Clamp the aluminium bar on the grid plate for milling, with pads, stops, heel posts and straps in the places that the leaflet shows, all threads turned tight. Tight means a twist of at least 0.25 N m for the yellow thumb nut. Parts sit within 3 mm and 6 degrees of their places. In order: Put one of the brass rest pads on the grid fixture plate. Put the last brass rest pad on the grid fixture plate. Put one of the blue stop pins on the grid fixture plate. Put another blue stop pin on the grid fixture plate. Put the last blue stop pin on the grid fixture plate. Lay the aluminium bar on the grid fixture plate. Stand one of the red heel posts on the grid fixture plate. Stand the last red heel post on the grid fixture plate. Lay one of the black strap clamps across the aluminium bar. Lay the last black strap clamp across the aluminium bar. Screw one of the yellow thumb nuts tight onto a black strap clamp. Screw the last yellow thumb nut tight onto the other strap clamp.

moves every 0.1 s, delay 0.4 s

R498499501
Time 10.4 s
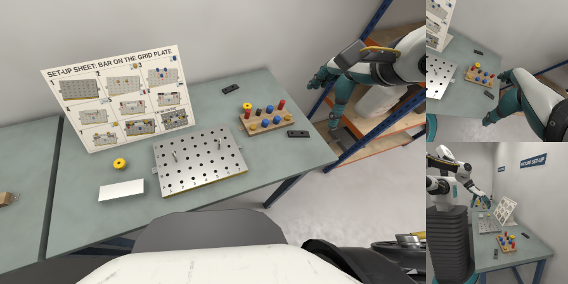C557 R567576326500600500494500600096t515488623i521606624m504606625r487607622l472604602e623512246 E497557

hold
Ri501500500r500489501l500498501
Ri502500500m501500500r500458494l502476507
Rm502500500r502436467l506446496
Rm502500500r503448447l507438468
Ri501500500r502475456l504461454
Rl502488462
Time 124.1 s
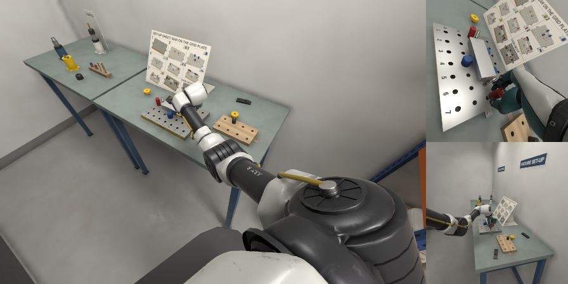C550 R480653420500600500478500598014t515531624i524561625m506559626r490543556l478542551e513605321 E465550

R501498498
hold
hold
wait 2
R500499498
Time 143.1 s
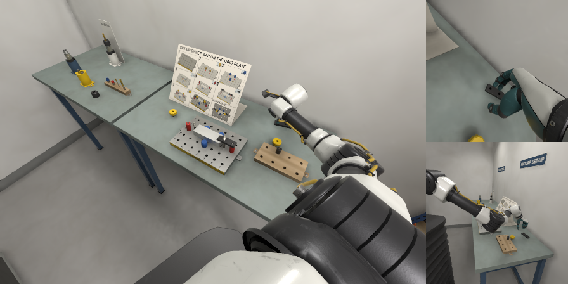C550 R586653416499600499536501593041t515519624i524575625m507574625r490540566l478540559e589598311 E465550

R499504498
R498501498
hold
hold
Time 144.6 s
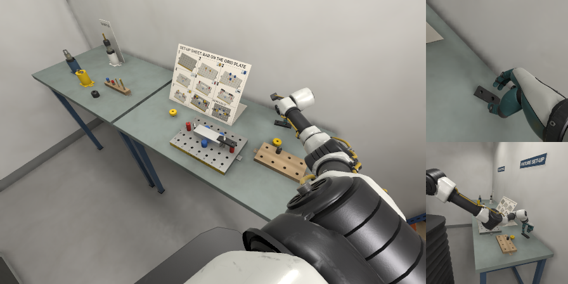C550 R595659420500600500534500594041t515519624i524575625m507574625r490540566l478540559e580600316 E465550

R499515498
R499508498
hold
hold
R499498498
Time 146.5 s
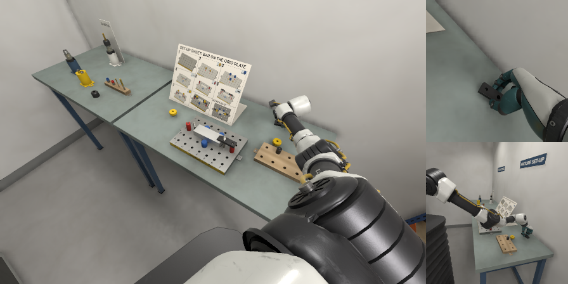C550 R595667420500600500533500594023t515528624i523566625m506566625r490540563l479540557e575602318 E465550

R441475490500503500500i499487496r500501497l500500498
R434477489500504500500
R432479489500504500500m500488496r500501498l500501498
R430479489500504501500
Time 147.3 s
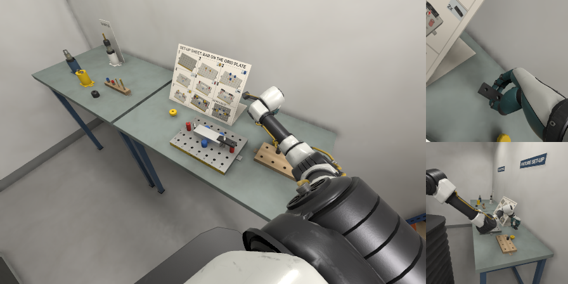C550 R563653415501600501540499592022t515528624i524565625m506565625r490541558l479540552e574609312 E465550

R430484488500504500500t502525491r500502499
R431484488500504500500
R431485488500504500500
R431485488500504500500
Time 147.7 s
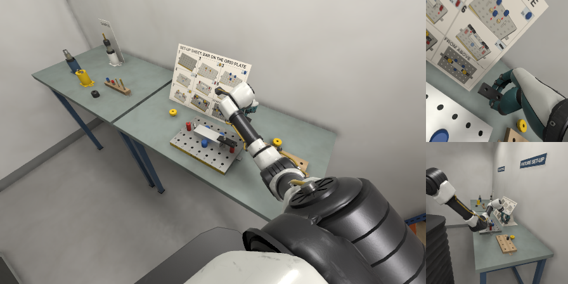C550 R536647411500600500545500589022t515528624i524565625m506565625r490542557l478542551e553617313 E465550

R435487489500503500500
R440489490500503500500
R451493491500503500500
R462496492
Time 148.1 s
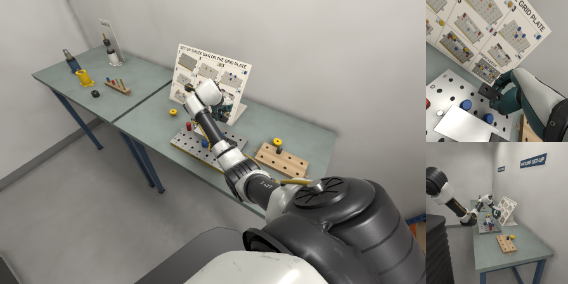C550 R508642406500600500550500587022t515528624i524565625m507565625r490543556l478542551e528618313 E465550

R477500495
R489503497
R497504498
hold
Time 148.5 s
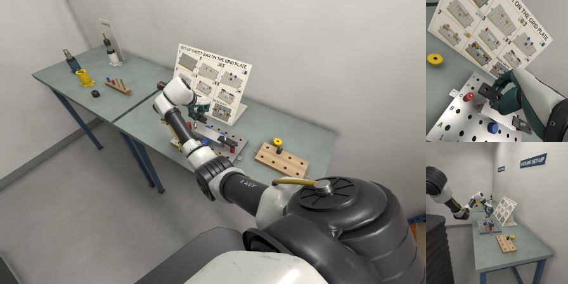C550 R487638403501600500554500584022t515528624i524565625m507565625r490543556l478542551e508612311 E465550

hold
R500498499
hold
hold
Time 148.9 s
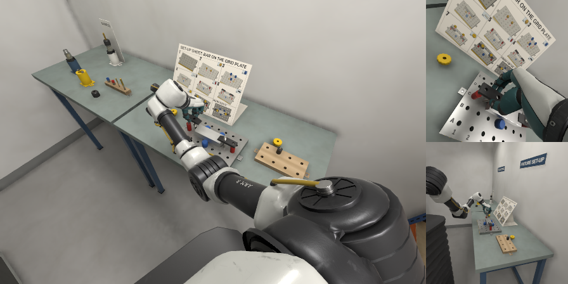C550 R482640402501600500554500584022t515528624i524565625m507565625r490543556l478542551e504610311 E465550

hold
hold
hold
R501497499
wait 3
R500498498500501500500
R500499499
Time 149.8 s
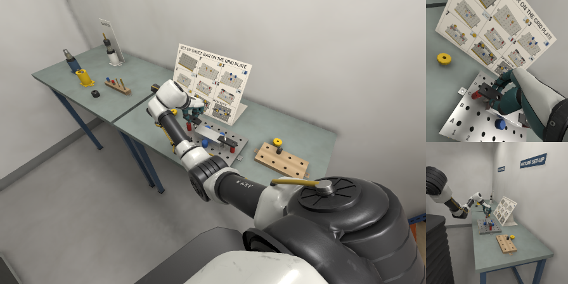C550 R482641402500600500554500584022t515528624i524565625m507565625r490543556l478542551e504610311 E465550

R500501499500501501500
R500503499
R500504498
R499504498
R499503498
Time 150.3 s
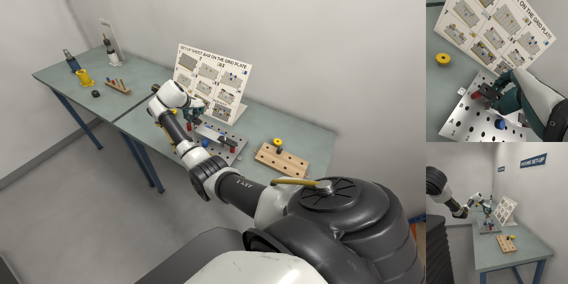C550 R483641402500600500555500584022t515528624i524565625m507565625r490543556l478542551e504610311 E465550

R500503498
R500503499
R500504499
R500504499
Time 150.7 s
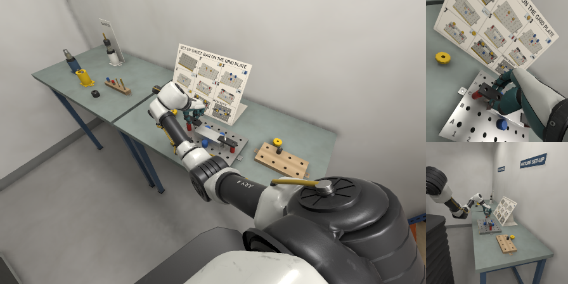C550 R483643402500600500555500584022t515528624i524565625m507565625r490543556l478542551e504611310 E465550

R500503498
R500503498
R500503498
R500504498
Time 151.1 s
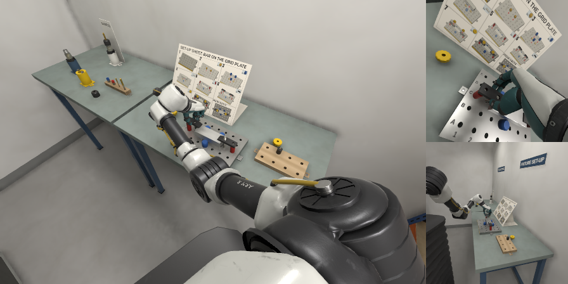C550 R482646403500600500555500584022t515528624i524565625m507565625r490543556l478542551e504611310 E465550

R500504499
R500503499
R500501499
hold
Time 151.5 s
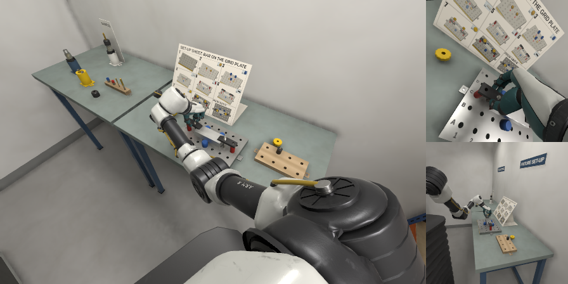C550 R483648402500600500555500584022t515528624i524565625m507565625r490543556l478542551e505611310 E465550

hold
Rt501513497i499494499m500493498
R499498498t500499500i500499500m500499500
Rt500498500i500502500m500502500
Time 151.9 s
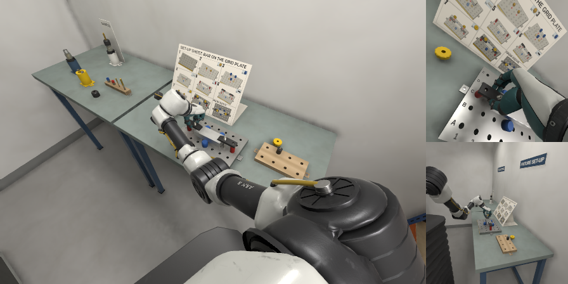C550 R483650403500600500555500584022t515528624i524565625m507565625r490543556l478542551e505612310 E465550

R500496498t500496500i500504500m500504500
R502487499t500491500i500511500m500511500r500499502l500499501
R506476500t500486500i500514500m500515500r500496503l500500503
R519468503t500490500m500511500r500499505l500499504
R533469506t500495500i500505500r500499503
R545473509500500499500r500501505l501498504
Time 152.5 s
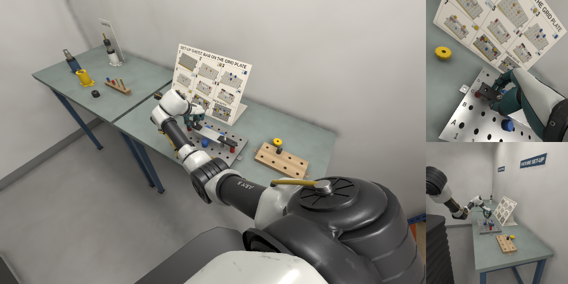C550 R482650402500600500555500584027t515525624i524567626m507567626r490543556l478542551e505612310 E465550

R549479509r500499505
R552484510l501499503
R552489510r500500502
R549493509r500500501l500500502
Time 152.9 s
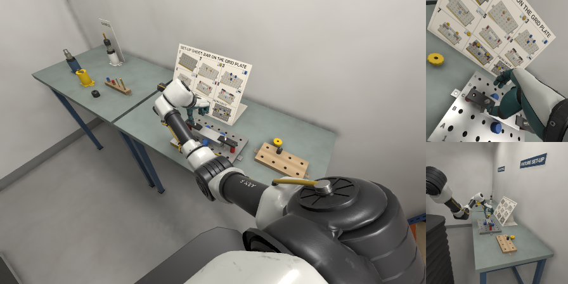C550 R490639404500600500555500584053t515513624i524580626m507581626r490541560l478541555e509612312 E465550

R543496507r500500501
R532500505
R522503503
R511502501
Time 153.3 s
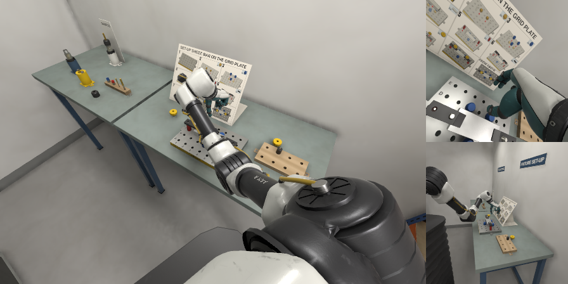C550 R509634408500600500555500584053t515513624i524580626m507581626r490540565l479539558e523613317 E465550

hold
hold
hold
B502502498
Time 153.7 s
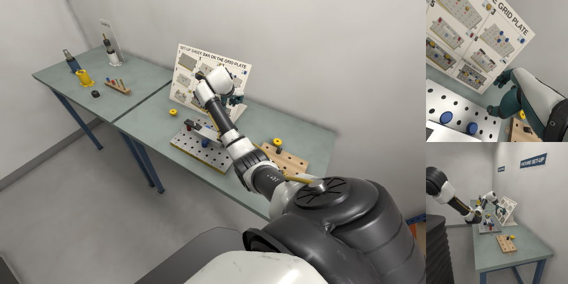C550 R523634411500600500555500584053t515513624i524580626m507581626r490540566l478539560e534613319 E465550

B507507491
B514514481
B522522470
B529529461
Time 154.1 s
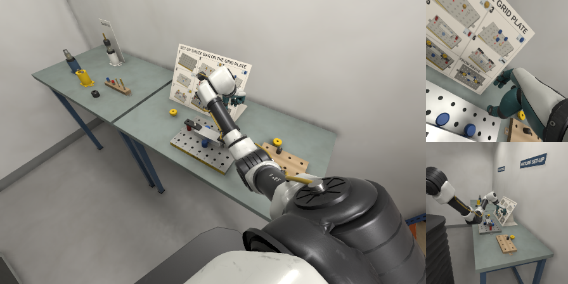C550 R524634412500600500555500584053t515513624i524580626m507581626r490540566l478539560e535614319 E465550

B536536452
B541541446
B546544440
B550547435
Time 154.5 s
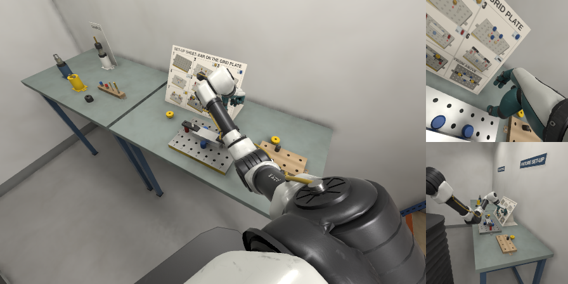C550 R523634411500600500555500584053t515513624i524580626m507581626r490540566l478539560e534614319 E465550

B552548432
B552549432
B550547435
B548546437
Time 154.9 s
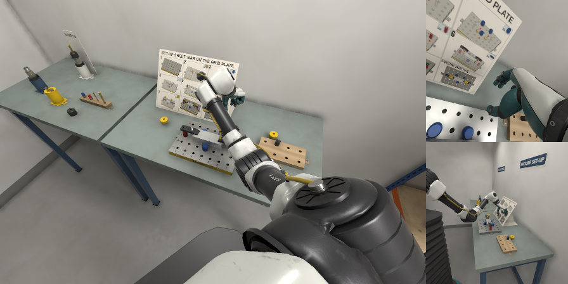C550 R524634412500600500555500584053t515513624i524580626m507581626r490540566l478539560e536614320 E465550

B544542442
B539537449
B533532455
B526525465
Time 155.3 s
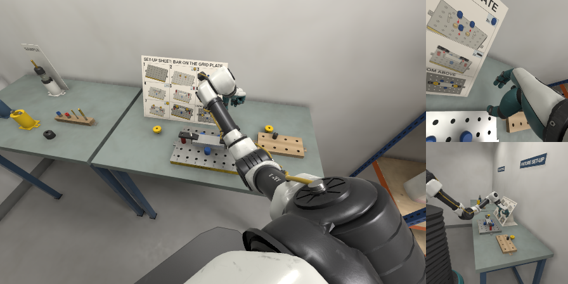C550 R524634412500600500555500584053t515513624i524580626m507581626r490540566l478539560e537614320 E465550

B519519474
B511512485
hold
hold
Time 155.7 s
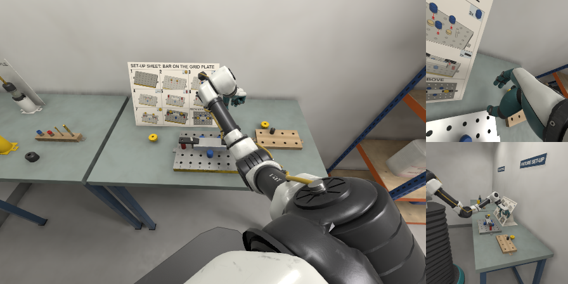C550 R525635412500600500555500584053t515513624i524580626m507581626r490540566l478539560e538613319 E465550

hold
hold
hold
hold
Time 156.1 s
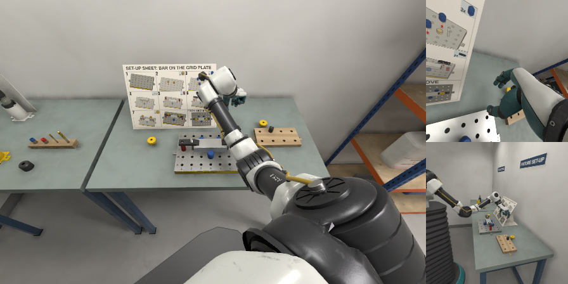C550 R525634411500600500555500584053t515513624i524580626m507581626r490540566l478539560e537614319 E465550

hold
hold
hold
hold
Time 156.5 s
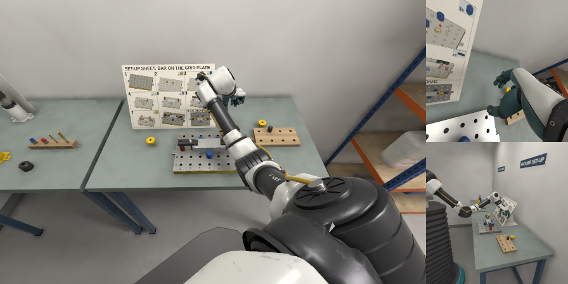C550 R524634412500600500555500584053t515513624i524580626m507581626r490540566l478539560e535614319 E465550

hold
R512502500500497500500
R526507503500493500500
R544513505500489500500
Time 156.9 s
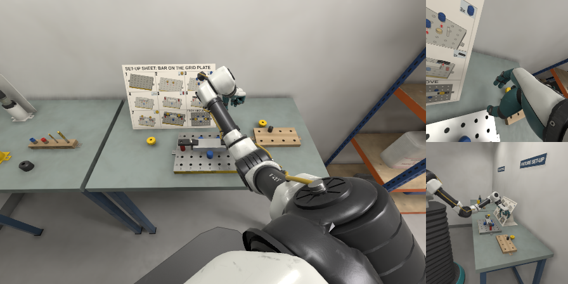C550 R524634412500600500555500584053t515513624i524580626m507581626r490540566l478539560e535614319 E465550

R553517506500487500500
R559521507501485500500
R560523508501484501500
R556523507500485501500
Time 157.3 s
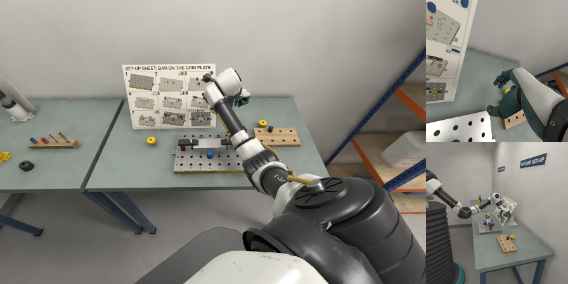C550 R531637413500600500550500587053t515513624i524580626m507581626r490540566l478539560e541614318 E465550

R549520506500487500500
R537517504501490500500
R526514503501493500500
R514511501
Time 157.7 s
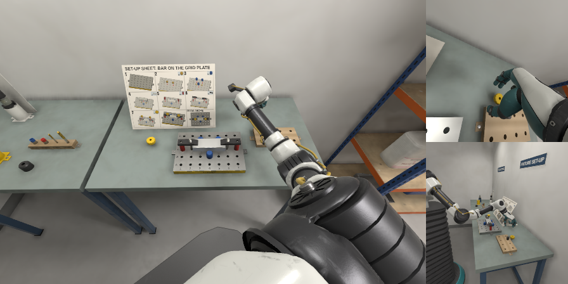C550 R551645416500600500533500594053t515513624i524580626m507581626r490540566l478539560e565611316 E465550

R505507499
R500503499
R499501499
hold
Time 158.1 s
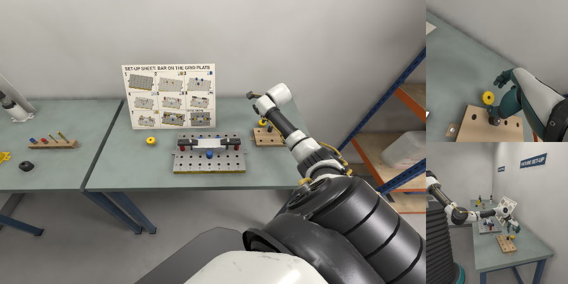C550 R567653418500600500518500598053t515513624i524580626m507581626r490540566l478539560e576606314 E465550

hold
hold
hold
hold
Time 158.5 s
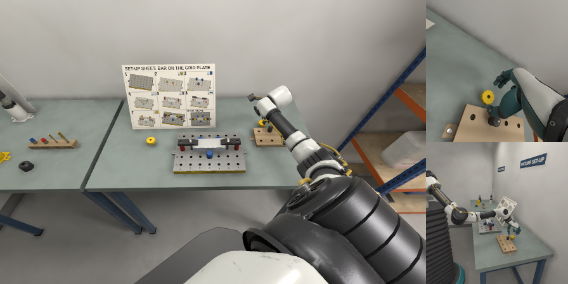C550 R568655418500600500518500598053t515513624i524580626m507581626r490540566l478539560e576606314 E465550

R498498499
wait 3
R499508498
R498518498
R498522498
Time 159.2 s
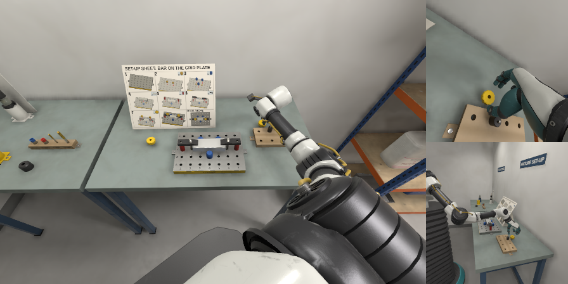C550 R568655418500600500518500598053t515513624i524580626m507581626r490540566l478539560e576606314 E465550

R498516499
R499509499
hold
Rt502502500
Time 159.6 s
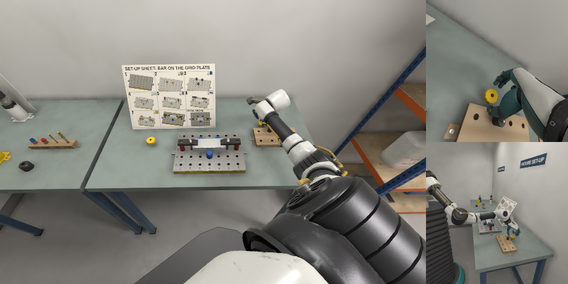C550 R567660418500600500518500598053t515513624i524580626m507581626r490540566l478539560e574608314 E465550

hold
hold
R499500498501511500500
R499495498501522499500t502503501
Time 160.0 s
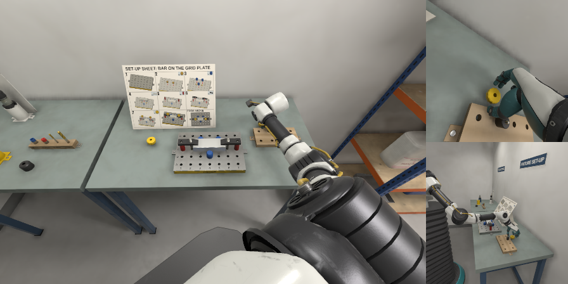C550 R567662419500600500518500598054t514512624i524580626m507581626r490540566l478539560e572609315 E465550

R498490499501529499500
R498485500501527499500
R498486499501518500500t499499500
R499488498
R500492498
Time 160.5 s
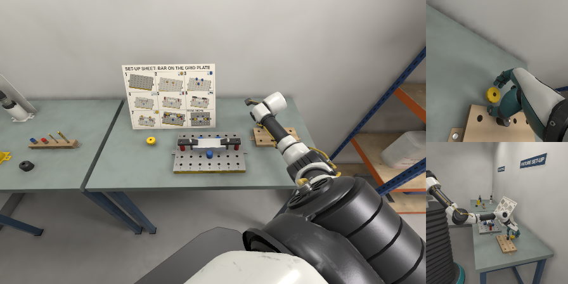C550 R567662418500600499531501595052t515513624i524580626m507581626r490540566l478539560e570610314 E465550

hold
hold
hold
R499496499500489499500
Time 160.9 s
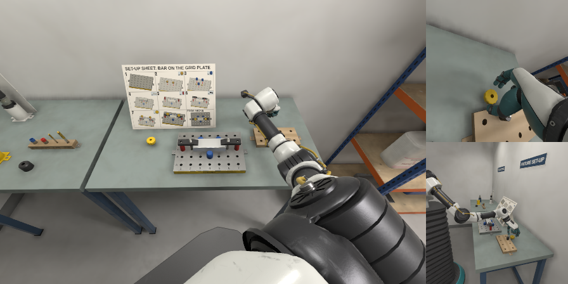C550 R567658418500600500554500584051t516514625i524580626m507581626r490540566l478539560e565610316 E465550

R499495499500477499500
R500494499500471500500
R500494499500473500500
R500494499500483500500
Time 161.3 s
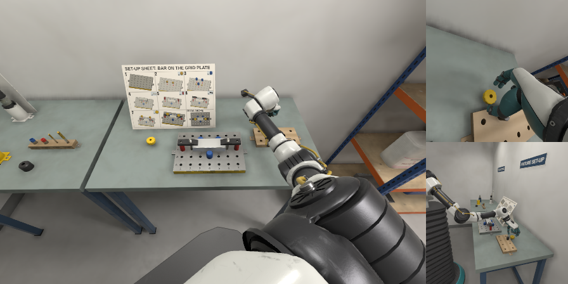C550 R567657418500600500554500584052t515513625i524580626m507581626r490540566l478539560e565610316 E465550

hold
hold
R499498499
hold
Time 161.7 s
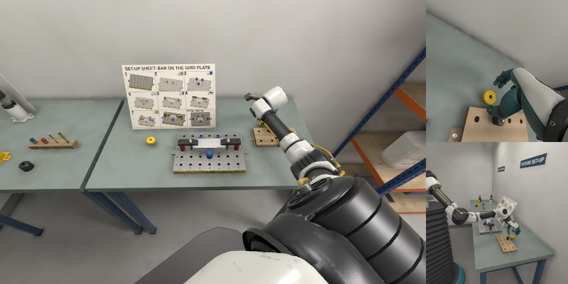C550 R567656419501600500524500597052t515513625i524580626m507581626r490540566l478539560e574607314 E465550

hold
R500508498500500501500
R500518498
R500522498
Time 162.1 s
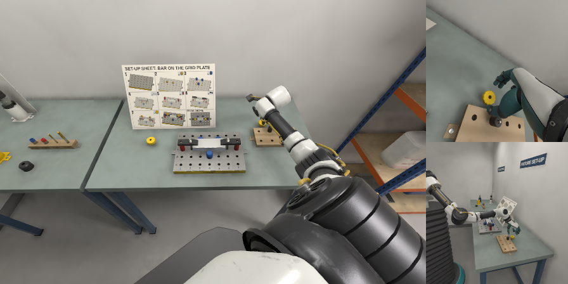C550 R567655418501600500518500598052t515513625i524580626m507581626r490540566l478539560e576606314 E465550

R500516499
R499509499
hold
hold
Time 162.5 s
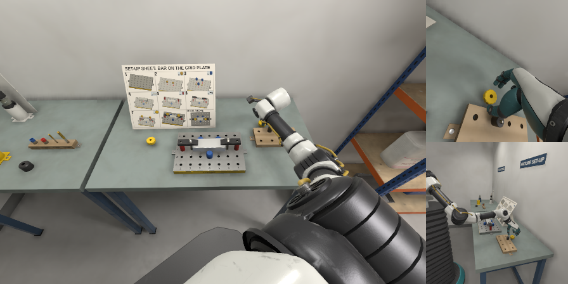C550 R567659418500600500518500598052t515513625i524580626m507581626r490540566l478539560e574607314 E465550

Rt501501500
hold
R500500498500503500500
R500490497500509500500t501502500
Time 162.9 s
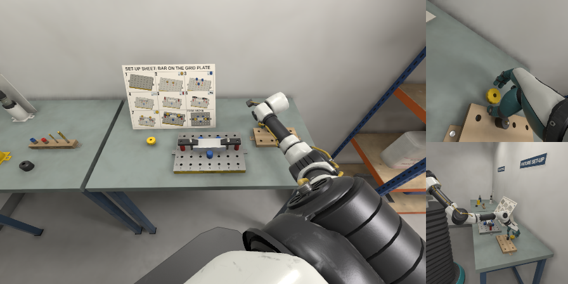C550 R567662419500600500518500598053t514513625i524580626m507581626r490540566l478539560e572609315 E465550

R499485498501518499500
R499485499501527499500
R498491498501533499500t500499500
R498494498500535499500
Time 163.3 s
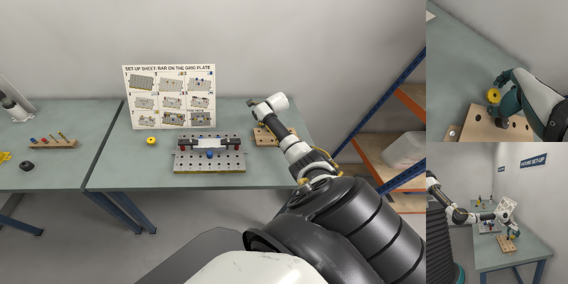C550 R568662419499600499519501598053t515513624i524580626m507581626r490540566l478539560e572608315 E465550

R498495499500535499500
R499495499500535500500
R499494499500528500500
R500492498
